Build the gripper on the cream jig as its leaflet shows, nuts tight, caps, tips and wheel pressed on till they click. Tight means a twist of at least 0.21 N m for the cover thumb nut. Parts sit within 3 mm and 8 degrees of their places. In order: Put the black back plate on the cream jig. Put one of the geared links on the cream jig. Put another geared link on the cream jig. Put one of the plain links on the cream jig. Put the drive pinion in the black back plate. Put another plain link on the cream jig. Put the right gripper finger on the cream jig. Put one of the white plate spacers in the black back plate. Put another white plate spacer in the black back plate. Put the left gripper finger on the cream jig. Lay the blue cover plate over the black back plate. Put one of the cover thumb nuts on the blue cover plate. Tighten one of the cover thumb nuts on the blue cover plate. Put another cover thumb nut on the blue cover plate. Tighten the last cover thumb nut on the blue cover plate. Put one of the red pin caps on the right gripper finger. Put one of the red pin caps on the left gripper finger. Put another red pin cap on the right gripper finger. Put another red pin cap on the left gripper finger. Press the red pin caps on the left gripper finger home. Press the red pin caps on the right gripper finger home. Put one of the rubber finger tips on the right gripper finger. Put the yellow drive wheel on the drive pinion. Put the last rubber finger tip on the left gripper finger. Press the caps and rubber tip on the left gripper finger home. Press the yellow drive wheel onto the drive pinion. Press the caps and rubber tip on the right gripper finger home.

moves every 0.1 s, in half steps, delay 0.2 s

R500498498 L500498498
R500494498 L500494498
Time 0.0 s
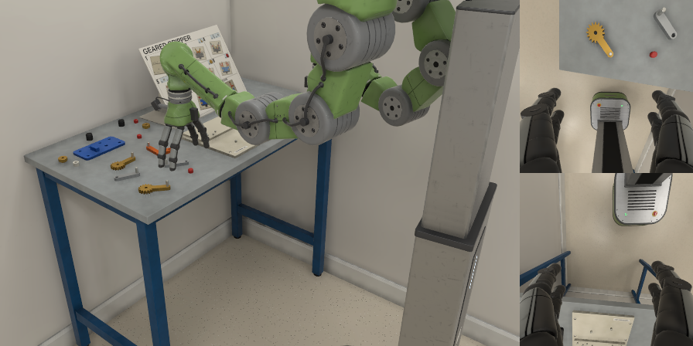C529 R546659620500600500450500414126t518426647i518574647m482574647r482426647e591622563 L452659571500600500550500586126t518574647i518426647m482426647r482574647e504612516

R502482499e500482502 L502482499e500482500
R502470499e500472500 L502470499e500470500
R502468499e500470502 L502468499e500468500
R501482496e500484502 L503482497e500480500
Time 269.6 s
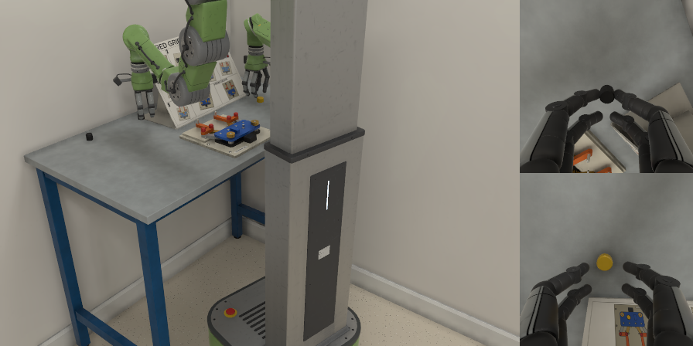C529 R498683754500600500447500415048t518468647i518532647m482531646r482469647e533614685 L409673675501600500473500596017t519517647i518484646m482488645r482513645e451630617

L630502525497500495500e536506488
L626502541497500495500e525502508
Re500498502 L622500558497500495500e515498530
L616500567497500495500
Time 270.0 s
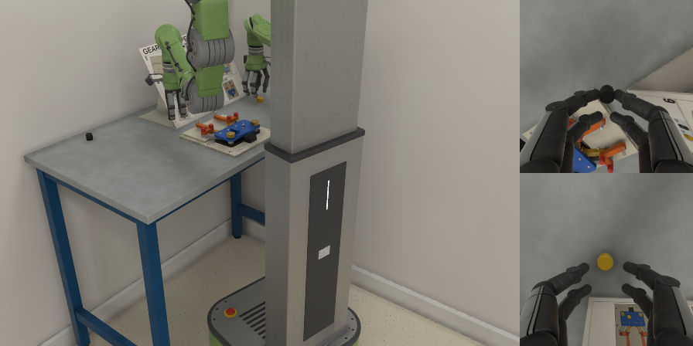C529 R498683755500600500447500415048t518468647i518532647m482531646r482469647e533614685 L435673676503600498472503596017t519517647i518484646m482488645r482513645e462633609

L606498571
L595498568499500496500
L573498557
L550498539
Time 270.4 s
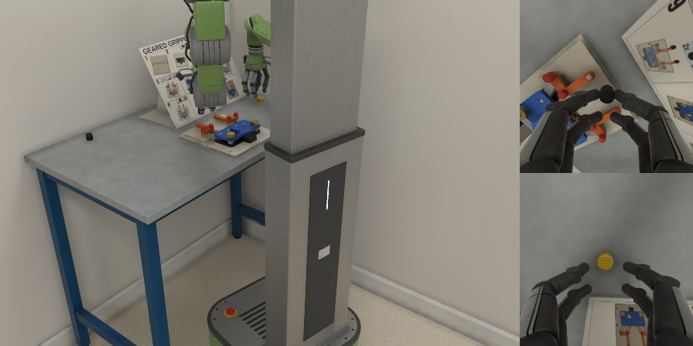C529 R498683755500600500447500415048t518468647i518532647m482531646r482469647e533613685 L458674690504600496472505596017t519517647i518484646m482488645r482513645e466632617

L526498519
L509498504
hold
hold
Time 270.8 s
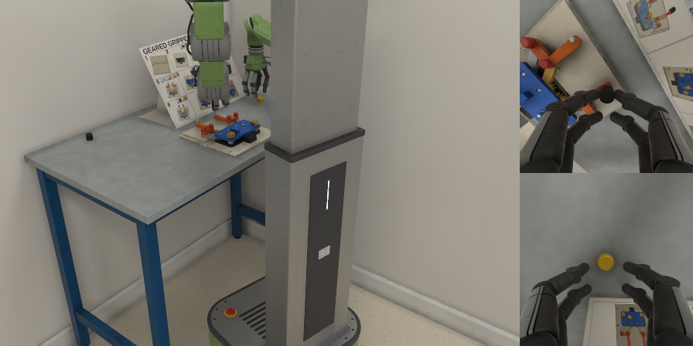C529 R498683755500600500447500415048t518468647i518532647m482531646r482469647e533613685 L467674697505600495472506596017t519517647i518484646m482488645r482513645e468630625

L501504496502500500500
L501508496504500501500
L501508496
L499508498
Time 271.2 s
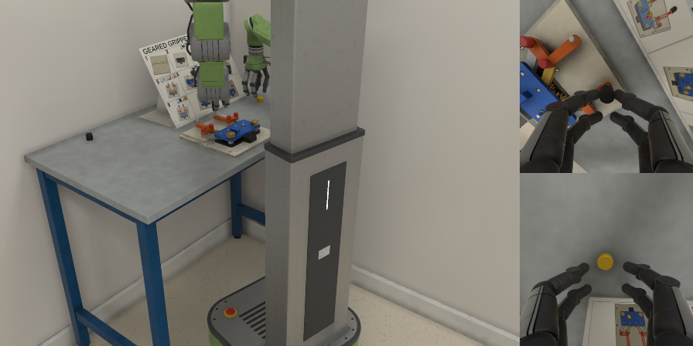C529 R498683755500600500447500415048t518468647i518532647m482531646r482469647e533613685 L467674697505600496472505596017t519517647i518484646m482488645r482513645e468630624

L499508498
L499510498
L501514496
L501518496
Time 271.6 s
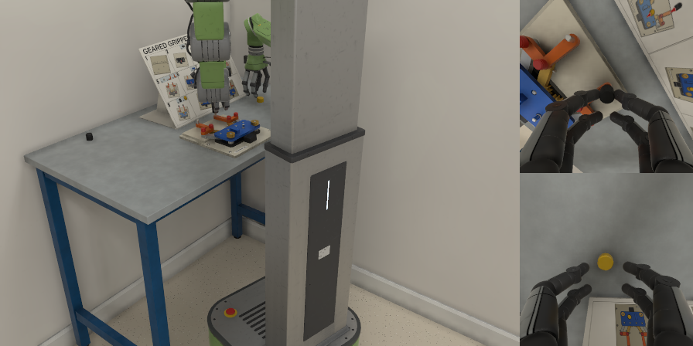C529 R498683755500600500447500415048t518468647i518532647m482531646r482469647e533613685 L467676697505600497472504596017t519517647i518484646m482488645r482513645e468631623

L500512498
L500504498
hold
hold
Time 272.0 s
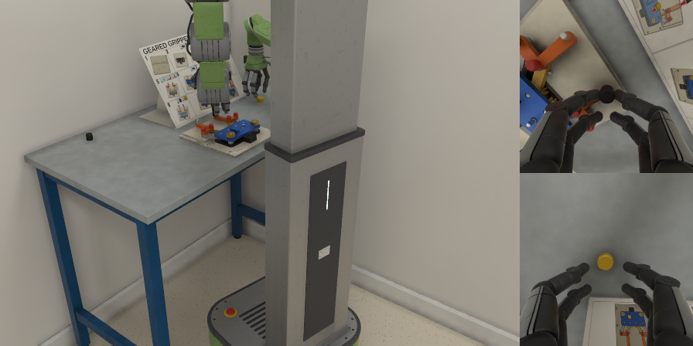C529 R498683755500600500447500415048t518468647i518532647m482531646r482469647e533613685 L467679697505600497472504596017t519517647i518484646m482488645r482513645e468631623

hold
R500516498t500504500i500497500m500497500r500503500 Lt500498499i500503499
R500532500t500509500i500491500m500492500r500509500 L499502496t500499500i500501500
R500534498t500513500i500488500m500488500r500512500 L499502498500502502500t500501500i500499500m500499500r500501500
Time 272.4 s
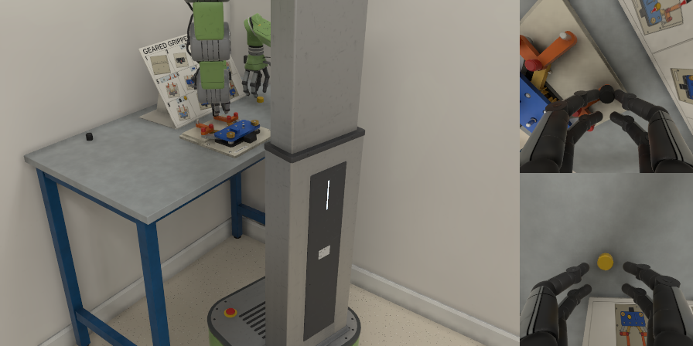C529 R498683755500600500447500415047t518468647i518532647m482531646r482469647e533613685 L467679697505600497472504596017t519517647i518484646m482488645r482513645e468631623

R500524498t500503499i500497499m500498499r500503499 L500500498t500501500i500498500m500498500r500502500
Rt500505498i500493498m500494498r500506498 L500496498500500500500t500502500i500498500m500497500r500503500
Rt500503500i500495500m500496500r500504500 L501492496t500503500i500497500m500497500r500503500
R499498498i500496501m500497501r500503501 L499482498t500506500i500494500m500492501r500507501
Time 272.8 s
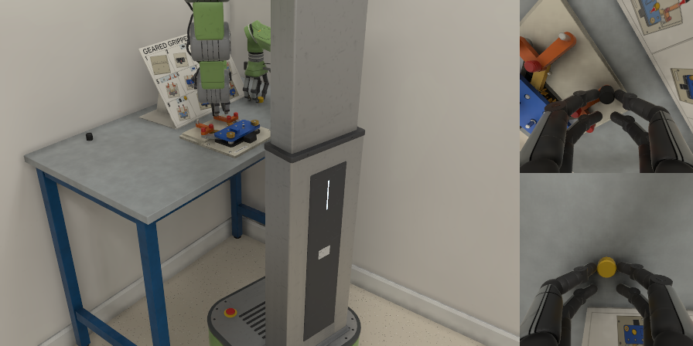C529 R499690755500600500447500415029t518478646i518523646m482523646r482478646e532615686 L467680697504600497473504596020t519518647i518482646m482486645r482515645e469631623

Rt500498500i500502500m500498501r500502501 L497472495t500509500i500491500m500488501r500511501
Rt500503499i500496498m500498499r500502499 L487468487i500492500m500489501r500510501
Ri500495498m500497499r500503499 L472474473r500507501
Rt500505499i500494499r500503499 L444484451
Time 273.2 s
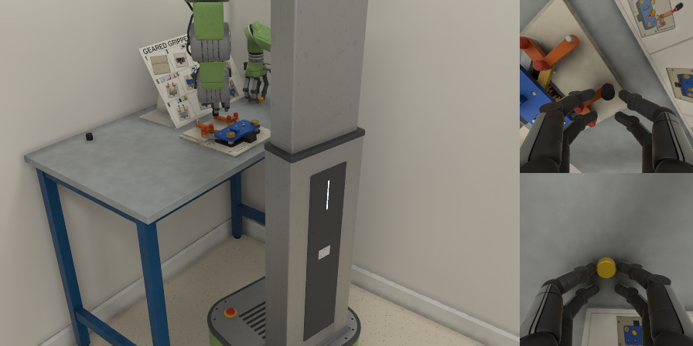C529 R498690755500600500447500415027t518479647i518522647m482519646r482482647e532615686 L466675696505600497473504596035t519526647i518475646m482477646r482523646e468631623

L419492433m500498500
R501496496500500498500i500494499m500499500 L401496425500500502500
R501492496 L391500424501500502500
R499486498 L383500431
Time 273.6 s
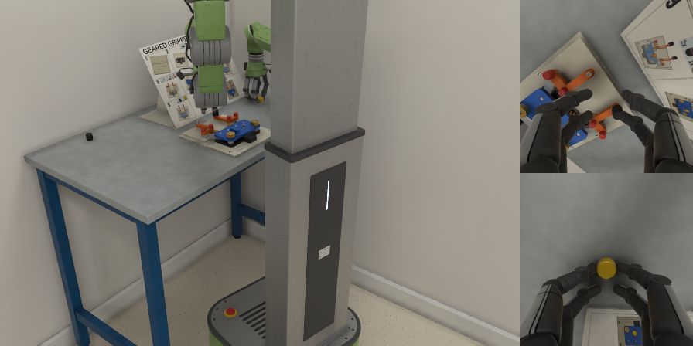C529 R498690755500600500447500415024t518481647i518521646m482517645r482484646e532615686 L454673686505600498473504596041t519529647i518472646m482472646r482528646e466632616

R499480498 L379502440500500502500
R500472498 L376502450499500504500
R502468500 L373500457
R500468500 L369500464
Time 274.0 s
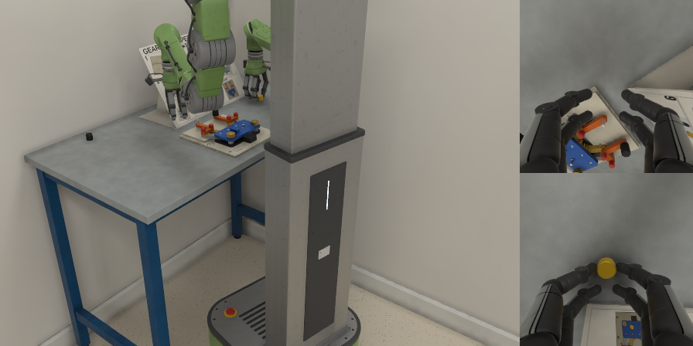C529 R498687755500600500447500415024t518481647i518521647m482516645r482485646e532615686 L429673673505600499472502596041t519529647i518472646m482472646r482528646e462633609

R500476498 L367500472501500504500
L365500480
L366500486
R500498498 L364500492501500504500
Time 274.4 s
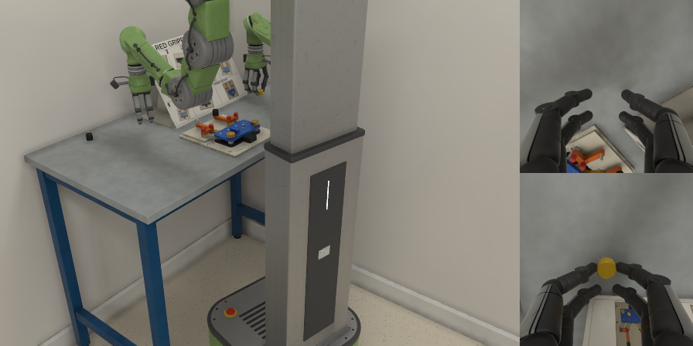C529 R498681755500600500447501415024t518481647i518521647m482516645r482485646e532613685 L402673667503600499472502596041t519529647i518472646m482472646r482528646e453631612

L366502494
L375514499
L391528500
L430540502503500505500
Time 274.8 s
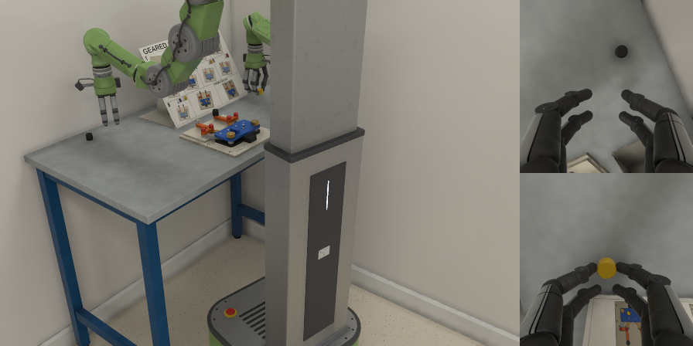C529 R498681755501600500447500415024t518481647i518521647m482516645r482485646e532613685 L375674666503600499473501596041t519529647i518472646m482472646r482528646e437624619

L467540502
L492528500
hold
hold
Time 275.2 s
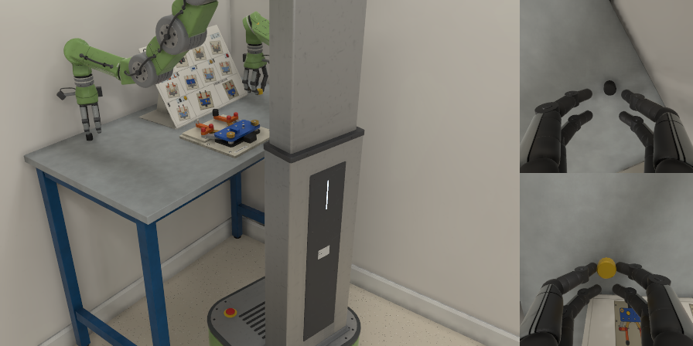C529 R498681755501600500447500415024t518481647i518521647m482516645r482485646e532613685 L362682666502600500473501596041t519529647i518472646m482472646r482528646e425617623

hold
hold
hold
R500480490
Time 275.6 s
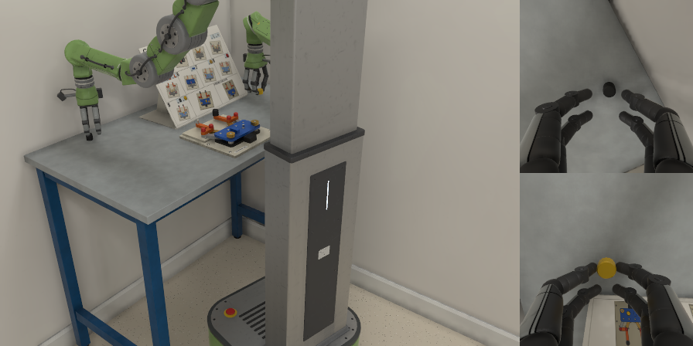C529 R498681755501600500447500415024t518481647i518521647m482516645r482485646e532613685 L362683666501600500472500596041t519529647i518472646m482472646r482528646e425617623

R499462477500498500500
R493458443500496500500
R488468405500494500500
R484482379498492500500
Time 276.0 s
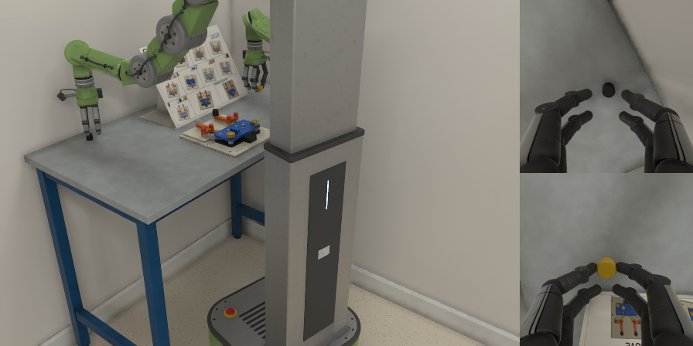C529 R498676752501600500448501415024t518481647i518521647m482516645r482485646e533612684 L362683667501600500472500596041t519529647i518472646m482472646r482528646e425618623

R481492366498490501500 L502498499
R481498364498490501500
R481500366498490500500
R481502366498490500500
